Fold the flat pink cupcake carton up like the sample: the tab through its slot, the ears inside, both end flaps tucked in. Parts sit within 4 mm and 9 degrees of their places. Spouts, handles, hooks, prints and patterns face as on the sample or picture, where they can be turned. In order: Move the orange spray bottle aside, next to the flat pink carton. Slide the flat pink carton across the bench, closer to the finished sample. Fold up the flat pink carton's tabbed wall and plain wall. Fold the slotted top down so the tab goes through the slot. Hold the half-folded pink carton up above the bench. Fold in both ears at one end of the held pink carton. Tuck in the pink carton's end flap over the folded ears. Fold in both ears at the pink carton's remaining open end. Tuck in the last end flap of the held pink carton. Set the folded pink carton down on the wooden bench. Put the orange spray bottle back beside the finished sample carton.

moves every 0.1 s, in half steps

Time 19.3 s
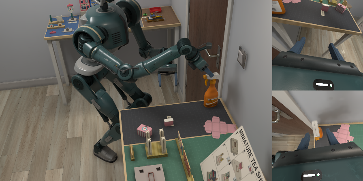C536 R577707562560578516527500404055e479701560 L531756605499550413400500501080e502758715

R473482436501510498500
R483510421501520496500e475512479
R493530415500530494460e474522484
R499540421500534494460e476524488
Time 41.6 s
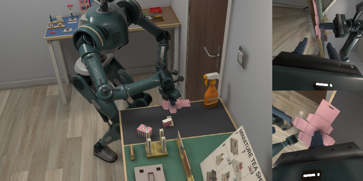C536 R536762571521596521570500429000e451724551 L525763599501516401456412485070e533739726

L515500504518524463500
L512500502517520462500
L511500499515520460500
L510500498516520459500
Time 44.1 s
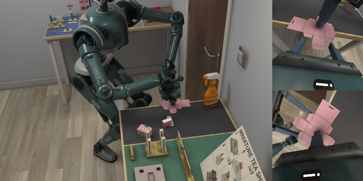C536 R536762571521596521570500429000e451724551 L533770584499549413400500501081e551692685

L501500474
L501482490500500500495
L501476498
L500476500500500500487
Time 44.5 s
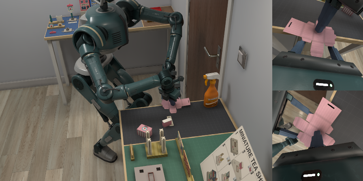C536 R536762571521596521570500429000e451724551 L533767581499549413400500501076e550690683

L501480498
L503484497500500500487
L501488493
L499494492500500500490
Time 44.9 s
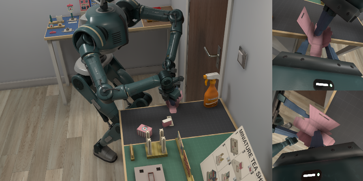C536 R536762571521596521570500429000e451724551 L533764580499550413400500501055e550686682

L500500487500500500490
L501504483
L501504483
L502502486
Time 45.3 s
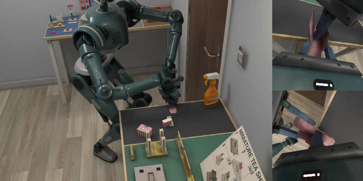C536 R536762571521595521570500429000e451724551 L533763577499549413400500501045e549687680

R500510500 L499502492
R500502500
R498494499
R497484497
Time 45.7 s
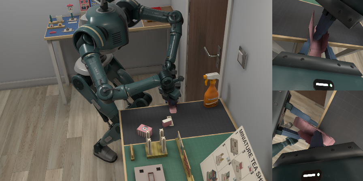C536 R536762571521596521570500429000e451724551 L533764576499550413400500501045e549687679

R494468495
R492460491 L500500500500500500492
R489452488
R489448488502502501500 L500500500500500500490
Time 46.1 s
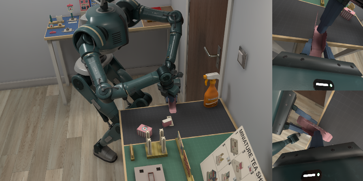C536 R534754569521596521570500429000e450721549 L533764576499549413400500501037e549687679

R494458492503508505500 L500500500500500500503
R498474499505516509500
R500482503507528516500
R500484503512538523500
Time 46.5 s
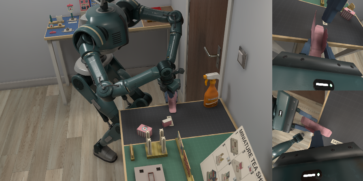C536 R533746569517596522560508420000e453718548 L533764576499550413400500501040e549687679

R500486500514546527500e527480502
R500488503514552530500e522468495
R500488503516554531500e521466494
R502490504516554531500e519466495
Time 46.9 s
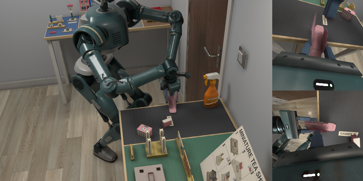C536 R533743569505595529522528407000e458712548 L533764576499549413400500501040e549687679

R503490503514550530500e518474500
R505488504512546526500e517480501
R507490504512544526500e514480502
R510490501512542523500
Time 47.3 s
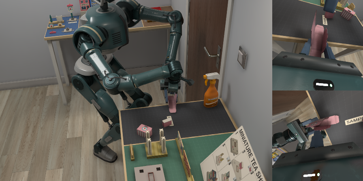C536 R534741570498592539481538410000e462706548 L533764576499550413400500501040e549687679

R514490499512542523500
R518492500512542523500
R526496501511542525500
R528504500512540523500
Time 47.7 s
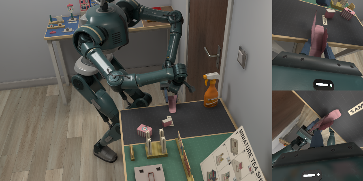C536 R538739570496587549446539425000e467705551 L533764576499550413400500501040e549687679

R528514500510532519500
R524520499505522512500
R516514500502512507500
hold
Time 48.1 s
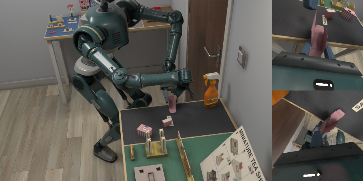C536 R543742570496584555429536439000e472705554 L533764576499550413400500501040e549687679

hold
hold
hold
R496500502496502499500
R492500504490504497500
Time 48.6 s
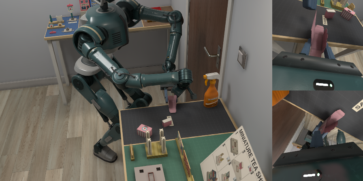C536 R543742570496584553429536439000e471705554 L533764576499549413400500501040e549687679

R483502501492502491500
R473502501497500485500
R472502500502500473500
R473504501502498463500
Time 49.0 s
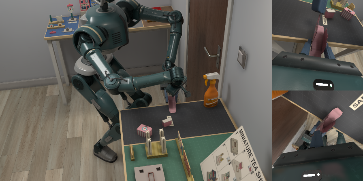C536 R538742570508586550433542439000e460709548 L533764576499549413400500501040e549687679

R476506501501498459500
R476510501499498457500
R479512500499498460500
R482512500499498460500
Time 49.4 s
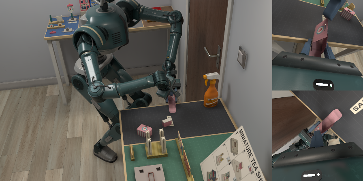C536 R533744570534580550451560437000e440715543 L533764576499549413400500501040e549687679

R484514500501498462500
R486514501501498467500
R489514501501498477500
R490516499499500486500
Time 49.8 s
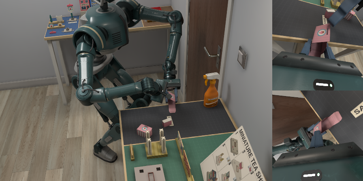C536 R530747570551569550468570436000e427718542 L533764576499549413400500501040e549687679

R493516499499500492500
R496512499501500496500
R498508499
R498504499500500500500
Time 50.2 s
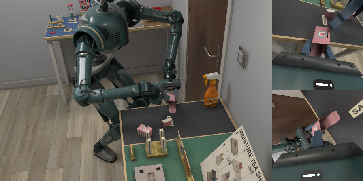C536 R529749570554567550471571436000e424719543 L533764576499549413400500501040e549687679

hold
hold
hold
R494502500
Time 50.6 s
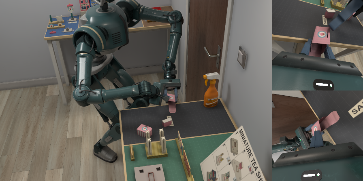C536 R528750570554567550471571436000e423719543 L533764576499549413400500501040e549687679

R492504501
R494504500
hold
hold
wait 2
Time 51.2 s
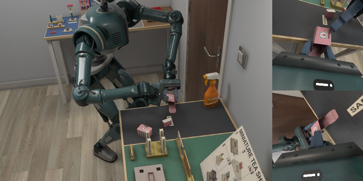C536 R527750570554567550471571436000e422719543 L533764576499549413400500501040e549687679

R500502500
R500506500
R500508500
R500508500
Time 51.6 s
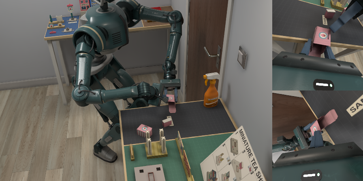C536 R527751570554567550471571436000e422719543 L533764576499549413400500501040e549687679

R500506500
hold
hold
hold
hold
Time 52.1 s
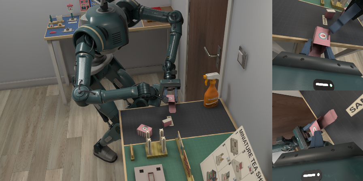C536 R527752570554567550471571436000e422719543 L533764576499549413400500501040e549687679

R498504499
R498508499
R500508500
R500506500 L500500500500500500497
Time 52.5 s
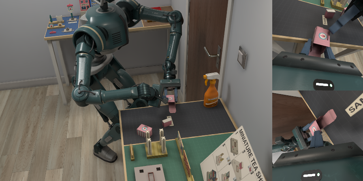C536 R527753570555567550471571436000e422719543 L533764576499549413400500501040e549687679

R503504500500500500500
R503504500 L500502500500500500497
R503502500
R503502500 L501500498502500501497
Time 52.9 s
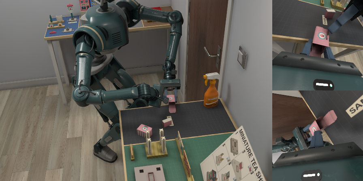C536 R528753570555567550471572437000e422720543 L533764576499549413400500501037e549687679

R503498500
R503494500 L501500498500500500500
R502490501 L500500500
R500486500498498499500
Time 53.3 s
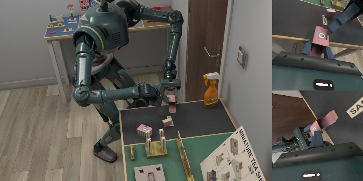C536 R528752570554567550471571436000e423719543 L533764576499550413400500501037e549687679

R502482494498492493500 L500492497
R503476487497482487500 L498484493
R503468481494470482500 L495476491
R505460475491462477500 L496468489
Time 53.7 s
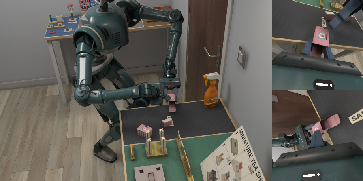C536 R529746567553564556486571431000e425719543 L533760575499550413400500501037e548684678

R503460474491460474500 L496466486
R502460473492460472500 L494466485500502500500
R501462474492462472500 L494466485500504500500
R501462474489464473500 L494466485500506500500
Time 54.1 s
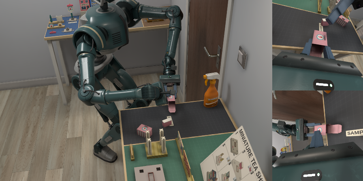C536 R529737562547558567522565428000e431718543 L532753572498550413400500503036e547677676

R498466475488468474500 L494466485500506500500
R496466476491468474500 L492466485500508500500
R494466476491470474500 L492466485500510500500
R492466475488472474500 L494466485500512500500
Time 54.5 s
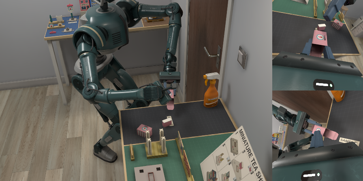C536 R528730556541555573551552432000e437716542 L530745568493550414400500509036e546673676

R489470475488472474500 L494464485500514500500
R489474475487474476500 L493464486500516500500
R488476477487476476500 L492466485500518500500
R485478477487478476540 L492466485499520502500
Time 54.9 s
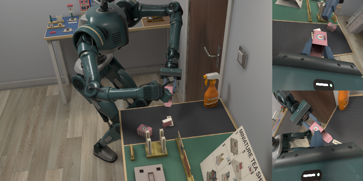C536 R525723551537555575573533440000e440712542 L528738565482550415402500521036e547673677

R482482477485480477540 L492466485499520502500
R482484477482480477540 L490466487500520500497
R480484480482482477540 L489466485498522499500
R480488480484484479535 L490468487498524499500
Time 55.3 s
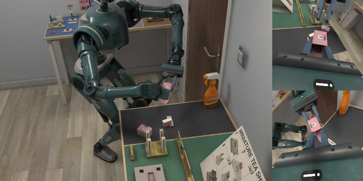C536 R521719546536558573585512449025e439710540 L526730562469550419407500536036e547677677

R482492485487488484500 L493474489500520500500
R486494488489492488500 L494482492500514500500
R494498495494496495500 L495490496500508500500
R498500499
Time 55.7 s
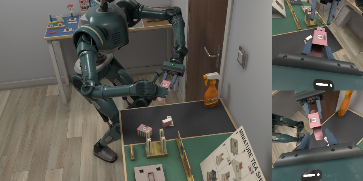C536 R518718543536561571589500455051e436709540 L525726560460550423411500546036e546679675

hold
hold
hold
R502508507504500498500
R505516512510500498500
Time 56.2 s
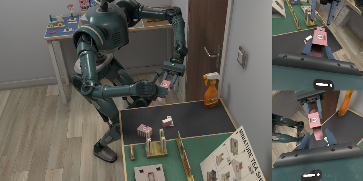C536 R518719544536560571589500455051e436709540 L525726560460550423411500546036e546679675

R507526516515500497500
R508530522517500496500
R507528519517500496500
R505520512513500497460
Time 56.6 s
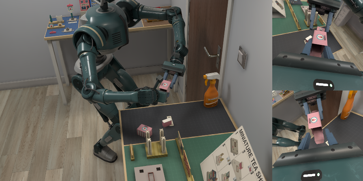C536 R520725548538550578589503455051e436715542 L525726560460550423411500546036e546679675

R502510507506500500460
R502502504501500498460
R500500500500500500467
R500500500
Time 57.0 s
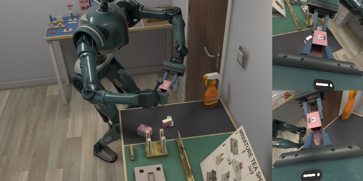C536 R520726549538548579589504455024e436716542 L525726560460550423411500546036e546679675

hold
hold
hold
hold
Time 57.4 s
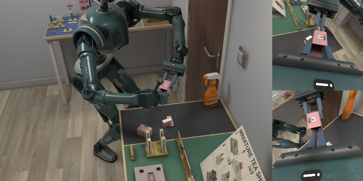C536 R520726549538548579589504455008e436716542 L525726560460550423411500546036e546679675

R503500505
R507498514
R509498518
R507498516
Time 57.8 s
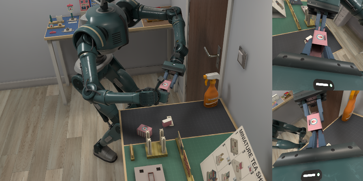C536 R522726551538548579589504455008e436716542 L525726560460550423411500546036e547679675

R505498512
R502500501
R495500488
R488500477502502501500
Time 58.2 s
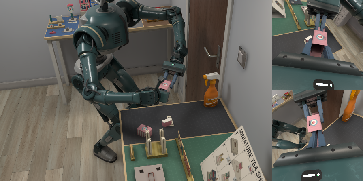C536 R521725551538548579589504455008e436716543 L525726560460550423411500546036e546679675

R488500477505506509500
R493498484510512522500
R493498484519522537500
R490500478523528548500
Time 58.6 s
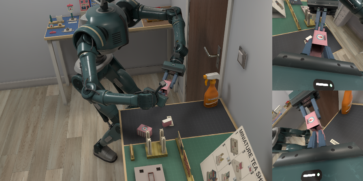C536 R519725546538547580579528446008e435714542 L525726560460550423411500546036e546679675

R488500477524530552500
R490500478523532553500
R491502482522534555500
R491502482522536558505
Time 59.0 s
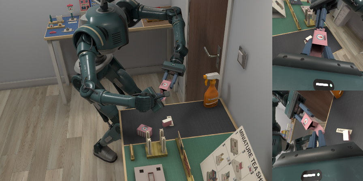C536 R517725542538548579545565439008e434712540 L525726560460550423411500546036e546679675

R490508481523538563500
R491512482523540566500
R492514485520540564500
R493518486518534557500
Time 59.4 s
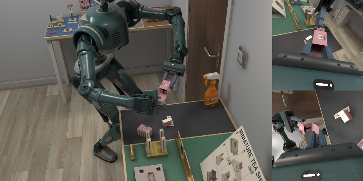C536 R515728538537553576490584446013e433709539 L525726560460550423411500546036e546679675

R495524491513524540500
R497528497506514524500
R499530502502506510500
R502528504
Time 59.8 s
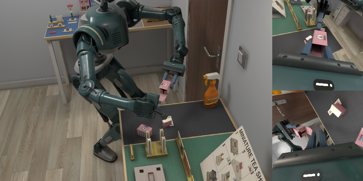C536 R514734538536555575473584452013e433709539 L525726560460550423411500546036e546679675

R502520504500500500500
hold
hold
hold
hold
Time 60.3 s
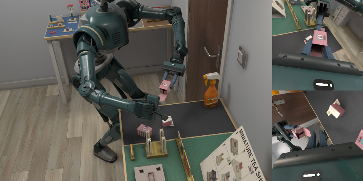C536 R515736538536555575472583452013e433710540 L525726560460550423411500546036e546679675

R505500512499500502500
R509498523499502504500
R507490516
R503478505
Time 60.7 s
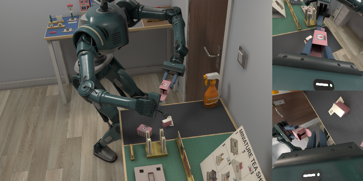C536 R516734541536556575470583452013e432710540 L525726560460550423411500546036e546679675

R503470503
R506466505
R508464512
R510466519
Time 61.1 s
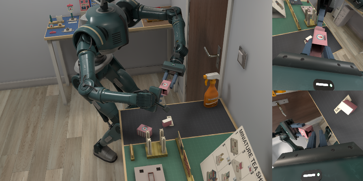C536 R517727543536556575470583452013e433708539 L525726560460550423411500546036e546679675

R512474520
R513480522
R512486520
R509492518
